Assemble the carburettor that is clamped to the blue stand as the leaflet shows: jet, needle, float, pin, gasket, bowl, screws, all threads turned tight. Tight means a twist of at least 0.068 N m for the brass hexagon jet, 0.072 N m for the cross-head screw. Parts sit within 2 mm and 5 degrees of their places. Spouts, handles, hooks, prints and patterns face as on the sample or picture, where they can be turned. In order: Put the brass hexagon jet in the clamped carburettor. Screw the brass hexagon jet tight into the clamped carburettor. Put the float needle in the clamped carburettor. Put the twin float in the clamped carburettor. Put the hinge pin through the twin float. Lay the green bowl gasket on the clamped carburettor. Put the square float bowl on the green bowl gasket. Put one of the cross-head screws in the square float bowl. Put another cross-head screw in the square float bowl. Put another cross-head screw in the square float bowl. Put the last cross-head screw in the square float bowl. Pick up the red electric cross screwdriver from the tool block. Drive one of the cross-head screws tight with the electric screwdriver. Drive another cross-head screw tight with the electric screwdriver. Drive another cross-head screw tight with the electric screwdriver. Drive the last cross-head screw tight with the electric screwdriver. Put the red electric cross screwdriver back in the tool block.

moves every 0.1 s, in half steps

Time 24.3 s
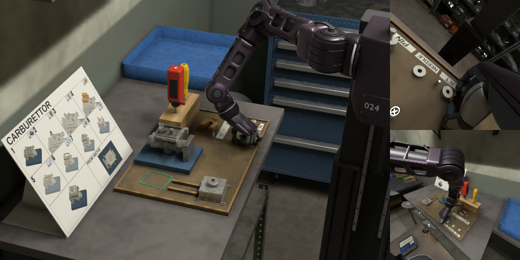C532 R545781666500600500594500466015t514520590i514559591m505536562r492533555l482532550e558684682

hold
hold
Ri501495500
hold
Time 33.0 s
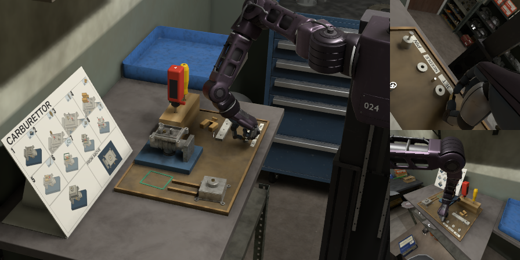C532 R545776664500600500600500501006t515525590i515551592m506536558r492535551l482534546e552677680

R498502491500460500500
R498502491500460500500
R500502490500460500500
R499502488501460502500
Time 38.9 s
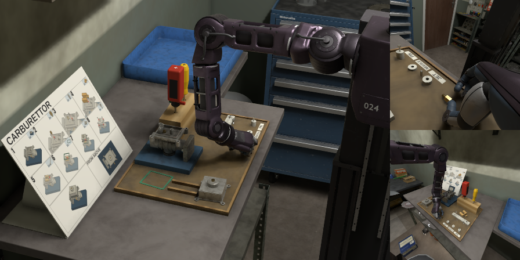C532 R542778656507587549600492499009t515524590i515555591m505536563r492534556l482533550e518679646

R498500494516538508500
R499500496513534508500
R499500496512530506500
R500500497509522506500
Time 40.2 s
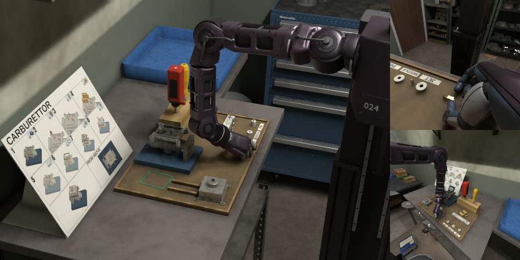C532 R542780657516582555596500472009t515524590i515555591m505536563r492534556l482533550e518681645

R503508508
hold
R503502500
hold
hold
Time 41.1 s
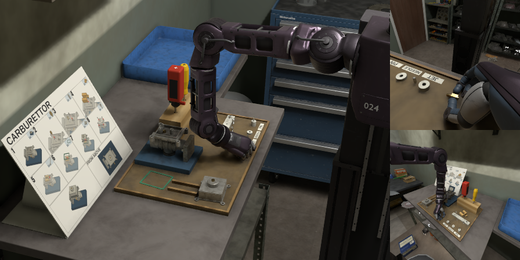C532 R542781658516582555596500473002t515528590i515550592m505536563r492534556l482533550e517681644

Ri501495500
Rt500496500i501495500
Rt500499499i500499499m500500499l500500499
Rt500502498i500498498m500500498r500500498l501500498
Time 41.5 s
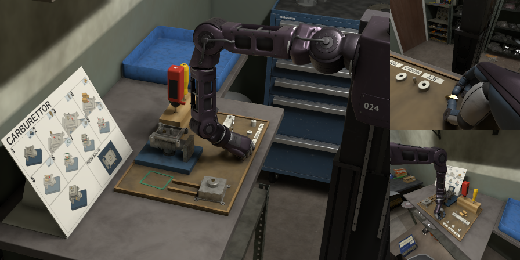C532 R542781658516582555596500473002t515526590i516547592m505536562r492534556l482533550e517681644

Rm500500497
Rt500504499i500498499m500500497r500500497l501500498
Rm500500497l500500498
Rm500500497r500500498l500500498
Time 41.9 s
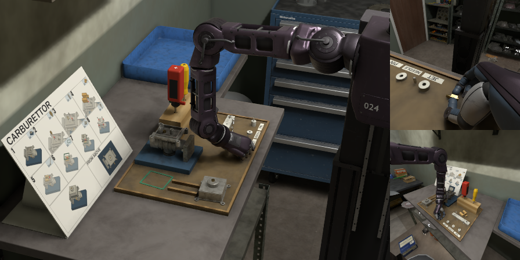C532 R542781658516582555596500473001t515528590i516546591m506536559r492534553l482533547e517681644

Rt500502500r500500498
R502496499m500501499l500501499
R502482499r500501499
R500466497500502503500t500503499i500498500
R493454498498508507500
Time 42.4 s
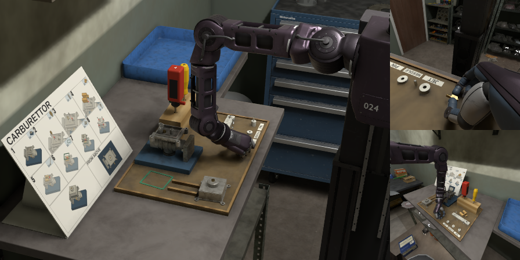C532 R542778658515582554596500472001t515528590i516546591m506537557r492534551l482534546e518678647

R486450495495514514500
R476444495491520522500e533432548
R471438494488524527500
R468436494487526530500
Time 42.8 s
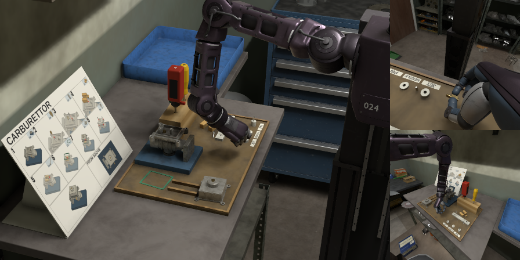C532 R538768657511587548591510461000t515529590i515547592m506537557r492535551l482534546e525666656

R467434492487526530500
R466434491487526530500
R466436491487528530500
R466444491487528530500
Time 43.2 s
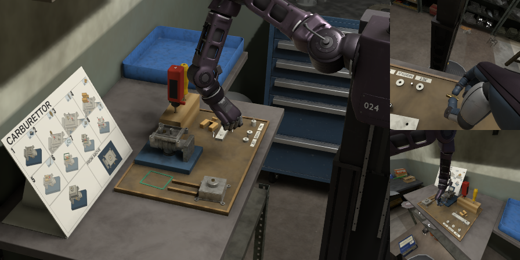C532 R531755655501592540580524444000t515529590i515547592m506537557r492535551l482534546e537652665

R466450491487528530500
R466462491487526530500
R466472491487528530500
R466486491487528530500
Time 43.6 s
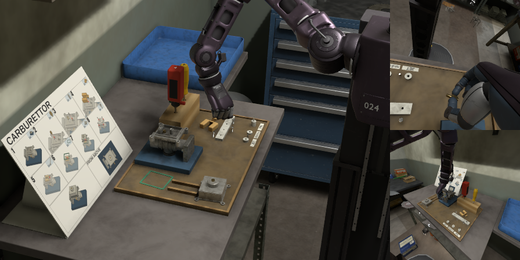C532 R523748654489594533562532429000t515529590i515547592m506537557r492535551l482534546e548646671

R468494491487528530500
R468498491487526530500
R467498490487528530500
R467500490487528530500i500497498
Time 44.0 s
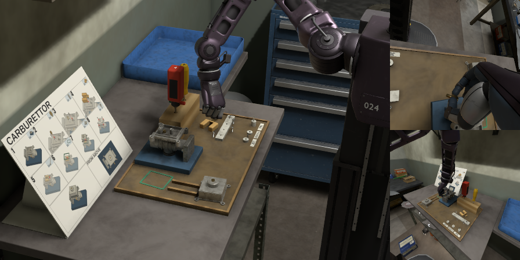C532 R516747653476593528541536416000t515529590i515547592m506537557r492535551l482534546e554647675

R466500488487528530500
R466500488488526531500
R467500490488526531500
R467500490488528531500
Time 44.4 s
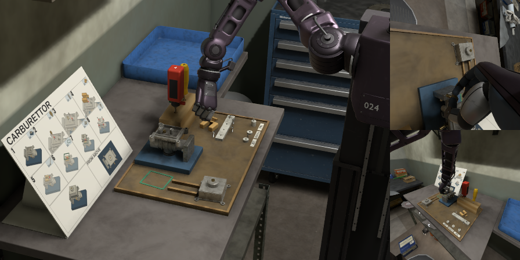C532 R509747651462589526517535408001t515529590i515546592m506537557r492535551l482534546e558648677

R467500490487528530500
R466500488487526530500
R466500488487526530500
R466500488487528532500
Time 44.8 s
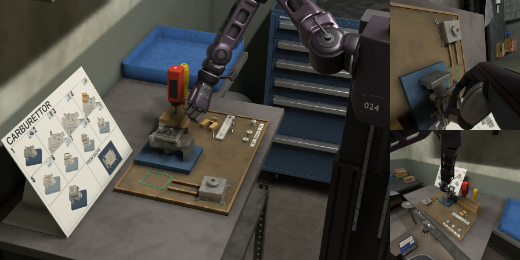C532 R502747650450582527493528404001t515529590i515546592m506537557r492535551l482534546e558650678

R466500488487528530500e483514498
R467502490487528530500e482522499
R466502488488526531500e480528500
R466500488488526531500e481532502
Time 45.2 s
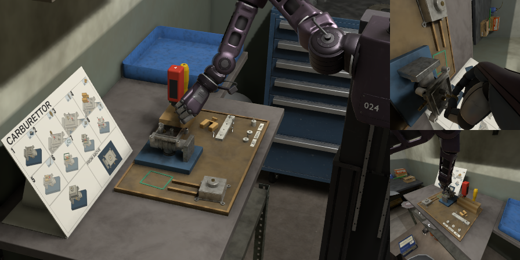C532 R495747648440574531471516406001t515529590i515546592m506537557r492535551l482534546e554653677

R466500488487526530500e481538502
R470500490489524526500e484540502
R476502491491520522500e487540502
R484512492496514515500e486536501
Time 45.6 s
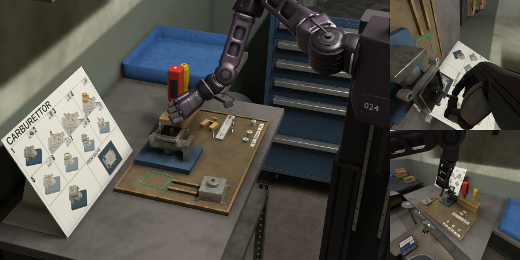C532 R488747647433565536455502411001t515529590i515546592m506537557r492535551l482534546e552660678

R492520493499508508500
R499518496500502503500
hold
hold
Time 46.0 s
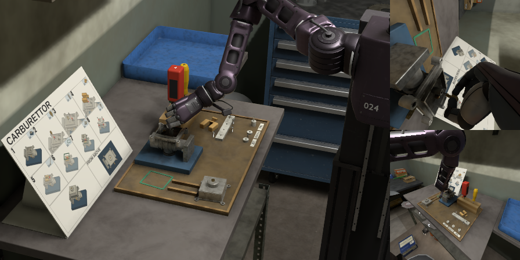C532 R487750646432563537452499412001t515529590i515546592m506537557r492535551l482534546e550664678

hold
hold
R499500496502500503500
R501502494504500505500
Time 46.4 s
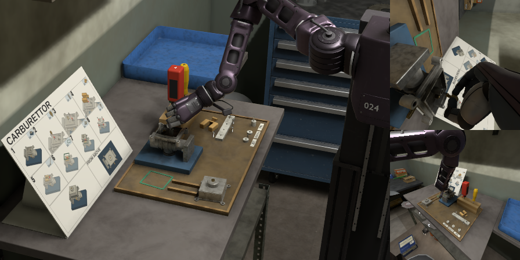C532 R487750647431562537452500412001t515529590i515546592m506537557r492535551l482534546e550664678

R501502494505500506500
R504502495504500509500
R504502495504500509500
R502502496503500508500
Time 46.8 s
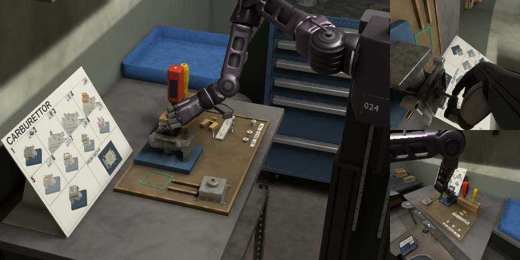C532 R487751646428557539452499412001t515529590i515546592m506537557r492535551l482534546e549666677

R502502496505500506500
R502502496505500506500
R502504496506500508500
R502504496506502508500
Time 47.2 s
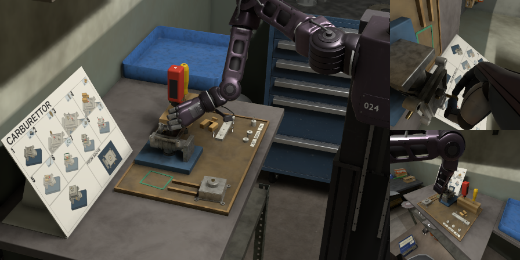C532 R487751646426553541452500412001t515529590i515546592m506537557r492535551l482534546e548668677

R501502494506500508500
R501502494505500506500
hold
hold
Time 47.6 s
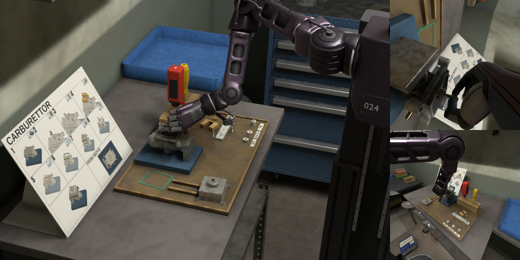C532 R487752646423548542452500412001t515529590i516546592m506537557r492535551l482534546e546670676

hold
R503500498
R503502498
R505502496
R503504498
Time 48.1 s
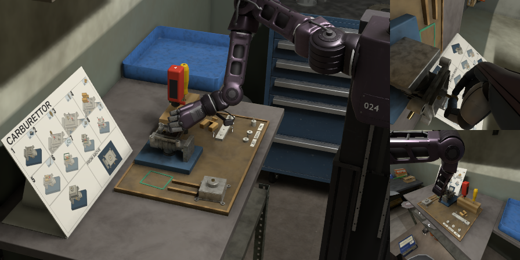C532 R488752646423548543452500412001t515529590i515546592m506537557r492535551l482534546e546670676

R503504498e505510504
R500504497e505512504
R503504498e500508500
R503504498
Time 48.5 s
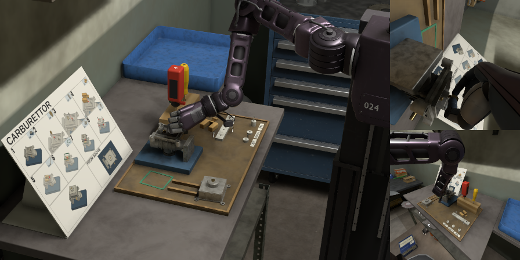C532 R488753646423548543452500412001t515529590i515547592m506537557r492535551l482534546e547671677

hold
R500502497
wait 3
Rt500501500i500498500
Rt501500500i500500501
Rt500498500i500502500
Rt500495500i499505499
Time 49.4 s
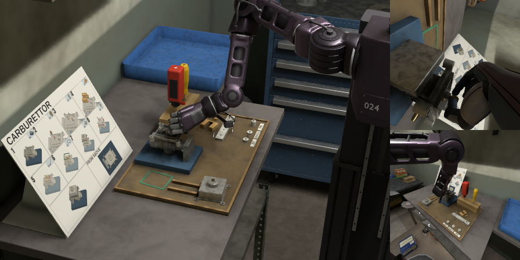C532 R488754646424548543452501412002t515528590i515548592m506537557r492535551l482534546e546672677

Rt500494500i499508499m500500501r500500501l500500501
Rt500497500m500499503r500500502l500499502
Rm500499504l500499502
Rm500500504l500499502
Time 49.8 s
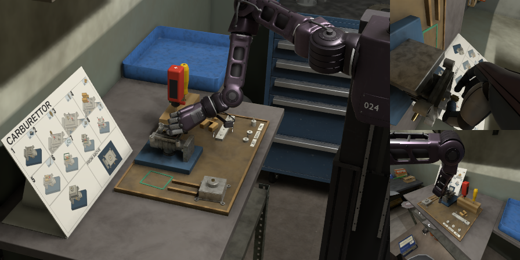C532 R488754646423548543452500412009t515524590i515555591m506536560r492535553l482533548e546672677

Rr499500502
Rl500500502
hold
hold
R506490495r500499501
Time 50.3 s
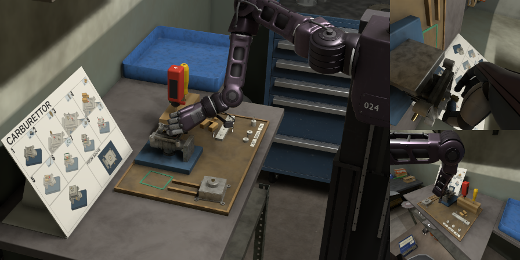C532 R488753646423548543452500412009t515524590i514555591m506537562r491535555l482533550e546672677

R510480493
R513474490
R511474492
R511476492
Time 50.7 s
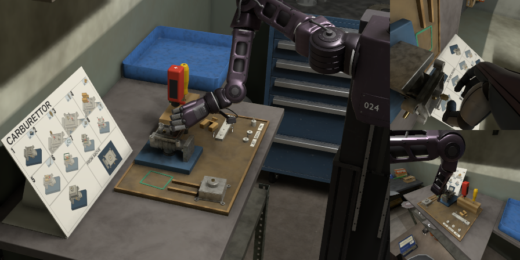C532 R490749645424548543452501412009t515524590i514555591m506537562r491534555l482533550e548668677

R510478493
R506486495
hold
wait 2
Rt500499501i500501502
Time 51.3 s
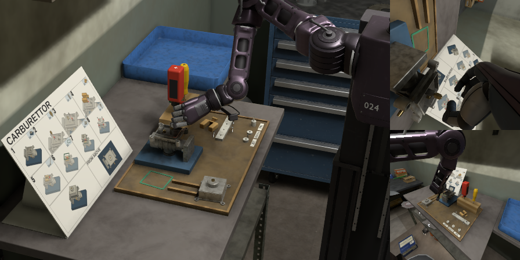C532 R491747644424548543452500412009t515524590i514555591m506537562r491534555l482533550e549666678

Rt500495507i498507509
Rt500482514i498520514
Rt500472512i499527510
Rt498472506i500524503
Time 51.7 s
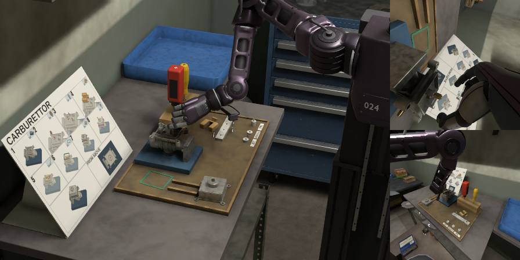C532 R491747644423548543452500412043t515503604i512579605m506537562r491534555l482533550e549666678

Ri501514498
Rt498491499i500506499
hold
hold
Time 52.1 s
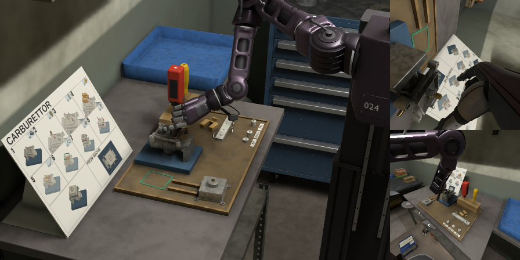C532 R491747644423548543452500412061t512489603i513589604m506537562r491534555l482533550e549666678

hold
R502498499495502496500t500514502i500489502
R500498497491506492500
R500498497485510484500t500512501i500487501e511488504
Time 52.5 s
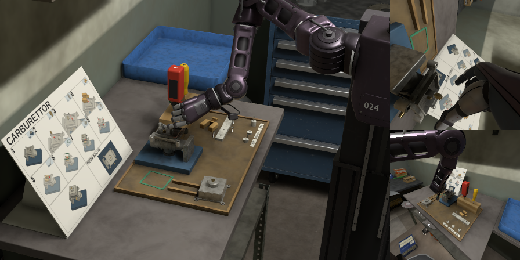C532 R491747644426553542449499414045t512500605i513579606m506537562r491534555l482533550e549665678

R499496498480512480500i500490500
R497496500478514477500t500503499i500490500e501472494
R496496501475514474500t500503498i500490499e482456479
R494496499474516472500t500508499i500490499e474450472
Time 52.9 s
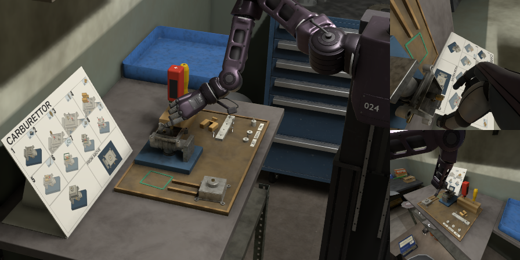C532 R490747645440570539441495419033t512506605i513566605m506537562r491534555l482533550e549660677

R494496499474516472500t500509500i500488500e476452471
R496496498474516472500t500511500i500489500e480460473
R497498500474516472500t500510500i500496500e485466476
R496498501474516472500t500510500i500496500e491470482
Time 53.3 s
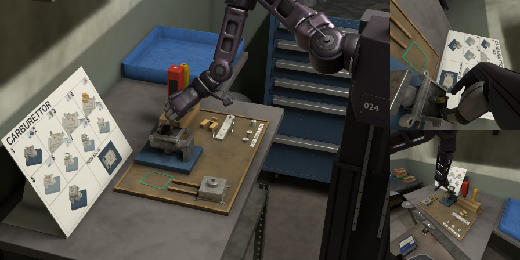C532 R490747645459586530431493428016t513518605i513556605m506537562r491534555l482533550e545651671

R496498501474516472500t500501499i500496499e495478486
R494496502472516473500t501509497i502486496m500500499r500500499l501500499e496488491
R494498502472518473500t500503499i500497499m499500500r501500500l501500500
R495498504474518472500t501513497i502491497m500500499r500500499l500500499
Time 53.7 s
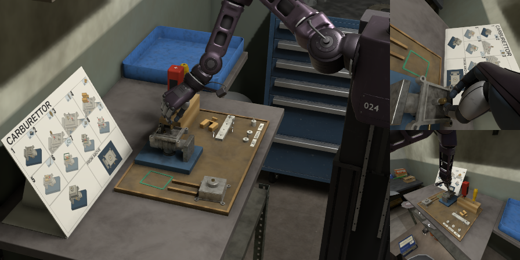C532 R489747645479596517423494437005t513525603i514548603m505537562r492534555l482533550e545648670

R496498501474516472500t500499501i499507502m500500501r500500501l500500501
R497498502476514475500t500500501i500501501l500500501
R497500500479512478500t501509497i501492497m500500499r500500499l500500499
R497500500485510484500t500503500i500498500m500499500r500500499l500500499
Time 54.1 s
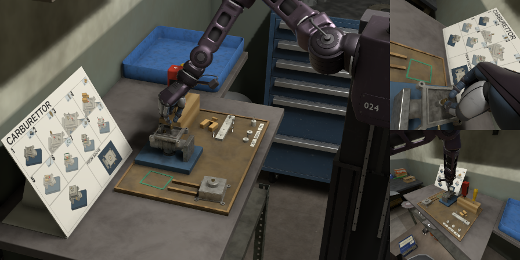C532 R489747646496600503416498445000t514531602i514544602m505537562r492534555l482533550e549652674

R499498498489506488500t500497502i499507502r500501500l501500500
Rt499493503m500500501r500500501l500500501
R502498499499502498500
hold
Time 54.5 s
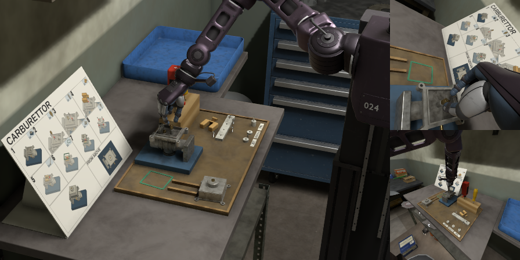C532 R489747646500600500415499447007t513526605i513553605m505537562r492534556l482533550e550654675

hold
hold
R499508496
R499516496
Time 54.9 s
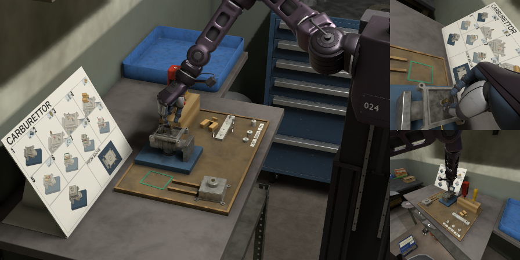C532 R489747646500600500415500447007t513525605i513554606m505537562r492534556l482533550e549654675

R501522494
R502520496
R500514497
hold
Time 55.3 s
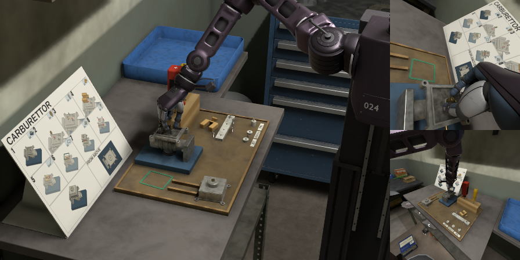C532 R489752645500600500415499447007t513525605i513554606m505537562r492534556l482533550e548657675

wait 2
R503498498
R503496498
hold
R503498498
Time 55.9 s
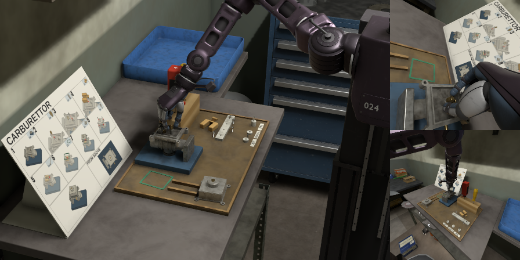C532 R489751646500600500415499447007t513525605i513554606m505537562r492534556l482533550e548657675

hold
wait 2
Rt500507500i500494500
hold
Ri501494500
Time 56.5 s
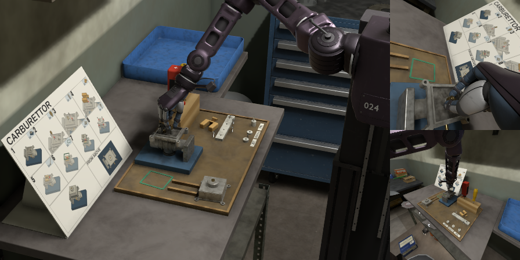C532 R489751646500600500415499447001t513530605i513550606m505537562r492534556l482533550e548657675

Rt500505500i501494500
Rt500505498i501495498r500500499l501500499
Rt501508497i501493497m500500497r500500498l501500498
Rr500500497
